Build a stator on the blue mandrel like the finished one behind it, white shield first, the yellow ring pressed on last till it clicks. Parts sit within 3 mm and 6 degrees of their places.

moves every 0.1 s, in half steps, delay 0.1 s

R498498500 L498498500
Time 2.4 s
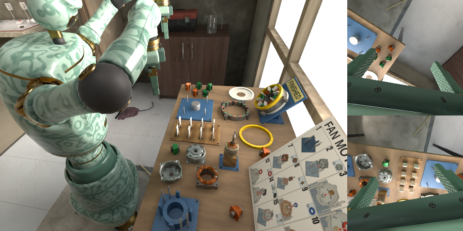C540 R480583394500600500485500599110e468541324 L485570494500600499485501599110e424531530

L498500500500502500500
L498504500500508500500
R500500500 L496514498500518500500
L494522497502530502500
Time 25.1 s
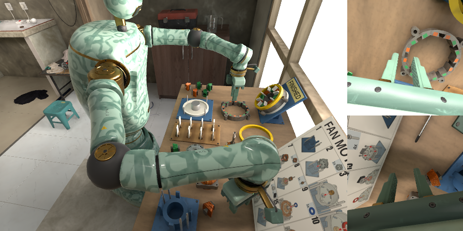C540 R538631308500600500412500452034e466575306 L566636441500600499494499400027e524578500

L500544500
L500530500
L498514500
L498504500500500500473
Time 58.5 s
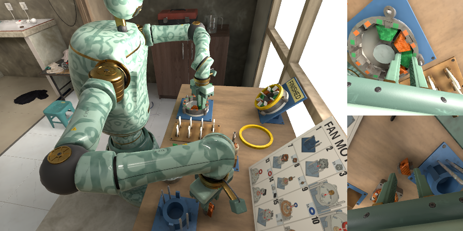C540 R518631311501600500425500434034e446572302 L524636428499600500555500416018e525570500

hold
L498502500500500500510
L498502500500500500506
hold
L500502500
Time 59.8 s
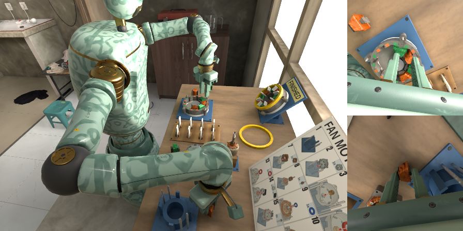C540 R518638311501600500425500434026e447572302 L531626442500600499558499419024e524564512

L550496613502492500500
L548496615502492500500
L548496615502490500500
L550494613500490500500
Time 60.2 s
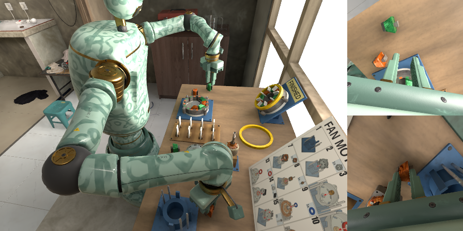C540 R518638311500600500425500434018e447572302 L541625466500600499563499422024e518565533

R500492500 L545494605502492500500
R500472500 L539496592502492500500
R500448502 L529496572502494500500
R498432506500502500500 L519498549500496500500
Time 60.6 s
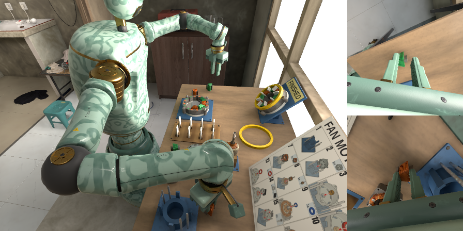C540 R518635311501600500425500434018e447572303 L551624487500600499568499427024e510567547

R496432526500506500500 L512498527
R494446563500514500500 L505498512
R493464597500520502500
R490482619500524502500 L500500500
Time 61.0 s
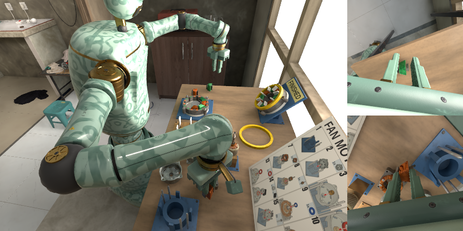C540 R517622320501600499420500440018e447571302 L553624492500600499569499427024e508567550

R491496629500526500500 L500500500
R489500633500526500500e561508508
R489500633502528500500e577506517
R489498631502528502500e586508520
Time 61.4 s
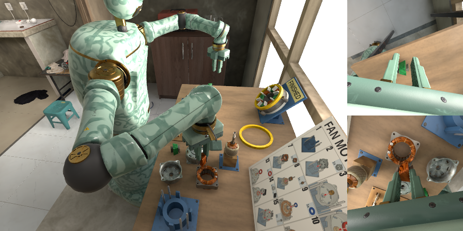C540 R516621347501600499410500456018e456572304 L553624492500600499569499427024e508567550

R489500631502526502500
R491500633502526500500
R489500633502528500500
R489500633502528500500
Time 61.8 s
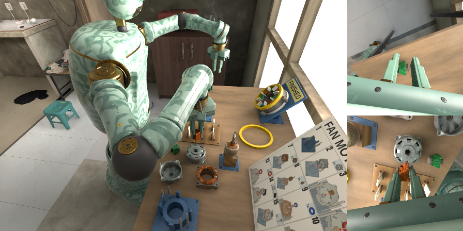C540 R514621374501600499403500475018e477575310 L553624492500600499569499427024e508567550

R489500633502526500500
R489500633502526500500
R489500635502528500500
R489500633502528500500
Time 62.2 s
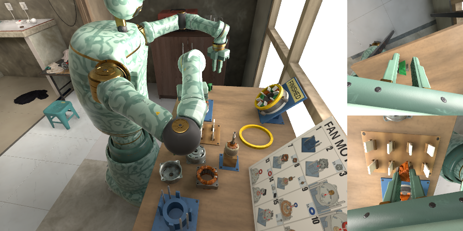C540 R512621402501600500400501494018e501580329 L553624492500600499569499427024e508567550

R489500633500526500500
R489500629500526500500
R490506615502524500500
R490520589502518500500
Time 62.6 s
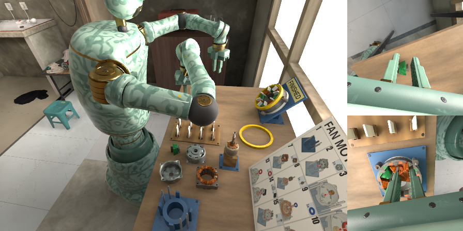C540 R511621429501600499401501514018e517583356 L553624492500600499569499427024e508567550

R494530555502512500500
R498534526
R499528508
hold
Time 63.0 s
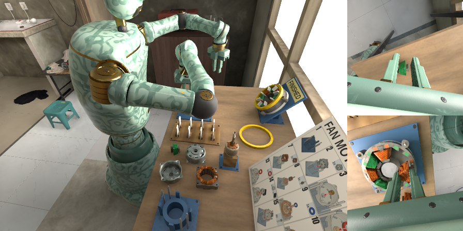C540 R510628439500600500402500521018e519588369 L553624492500600499569499427024e508567550

hold
hold
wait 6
R496500500
R496502500
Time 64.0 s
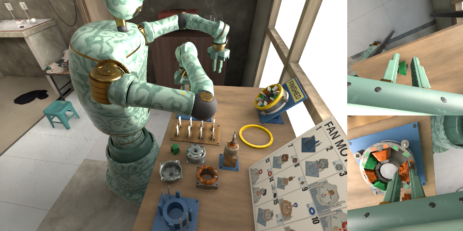C540 R510629439500600500402500521018e518589369 L553624492500600499569499427024e508567550

R498504500
R500506500
R500510500
R498510500
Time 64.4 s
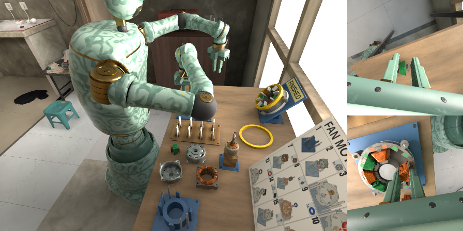C540 R510630439500600500402500521018e518590369 L553624492500600499569499427024e508567550

R498510500
R498510500
R500510498
R500510498
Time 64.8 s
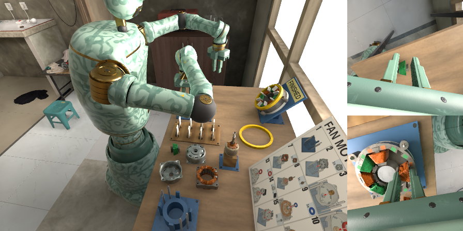C540 R509633439500600500402500521018e518592369 L553624492500600499569499427024e508567550

R500510500
R500510500
R500510500
R500510500
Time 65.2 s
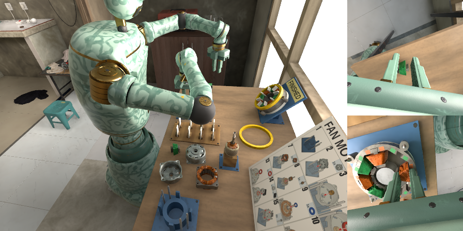C540 R509635439500600500402500521018e517593369 L553624492500600499569499427024e508567550

R500506500
hold
hold
R500498500
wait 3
R500500500500500500510
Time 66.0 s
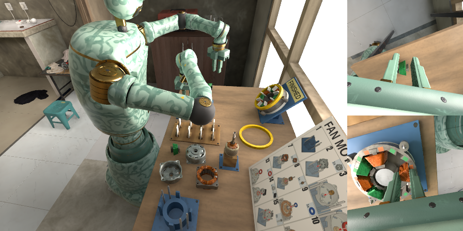C540 R509636439500600500402500521018e517594368 L553624492500600499569499427024e508567550

R500500500500500500506
hold
hold
R498494500
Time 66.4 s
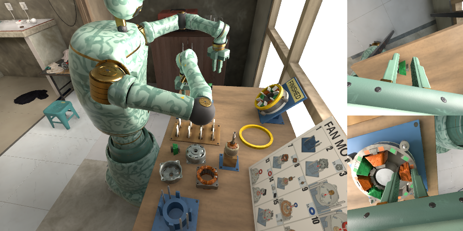C540 R510636439500600500402500521024e517594368 L553624492500600499569499427024e508567550

R498480500
R501466508
R510458529
R522462559500504500510
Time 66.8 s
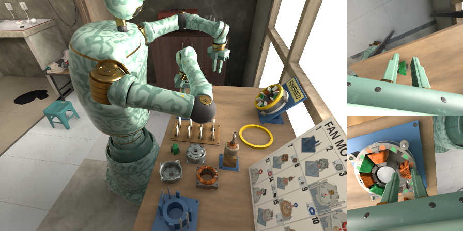C540 R510632439500600500402500521024e518592369 L553624492500600499569499427024e508567550

R534478588500506500500
R539494604500506500500
R537506598
R530512578502504498500
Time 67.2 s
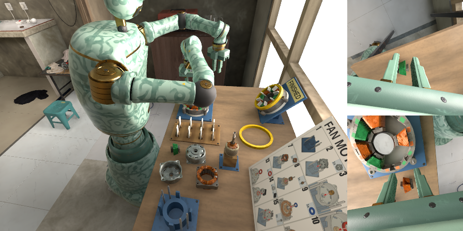C540 R517627456499600500403500524034e520586386 L553624492500600499569499427024e508567550

R517518549
R508520524
R503514508
hold
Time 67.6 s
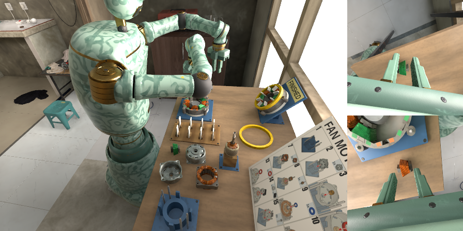C540 R521631467500600500403500526034e518587396 L553624492500600499569499427024e508567550

R500500500
hold
hold
R500516500500502500492
R498532500
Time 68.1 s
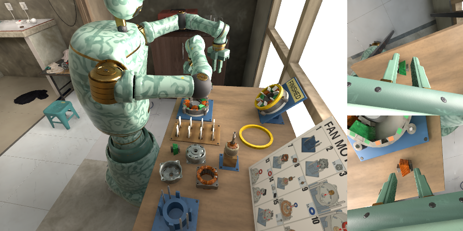C540 R521632468500600500403500526034e518587396 L553624492500600499569499427024e508567550

R498536500
R500528498
hold
R498504500500500500474
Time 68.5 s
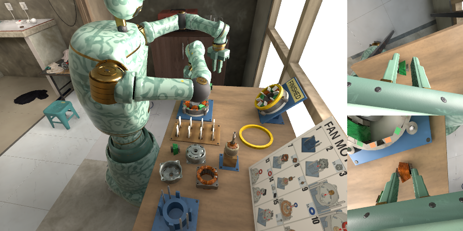C540 R521638468500600500404500527026e517592396 L553624492500600499569499427024e508567550

hold
hold
hold
R498498500
R498482500
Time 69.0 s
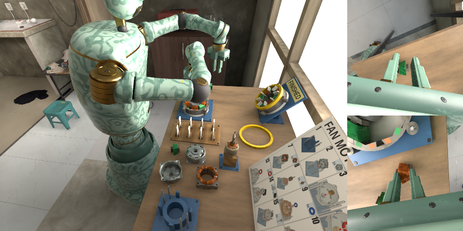C540 R521639467500600500404500527018e517592396 L553624492500600499569499427024e508567550

R500460500
R500440500500498500500
R498432496500492500500
R497438488500474500500
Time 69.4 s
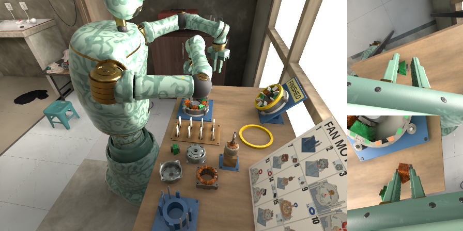C540 R521630467500600500403500525018e518587396 L553624492500600499569499427024e508567550

R498450478500454500500
R500472472500438500500
R500490468500432500500
R500498466500430500500
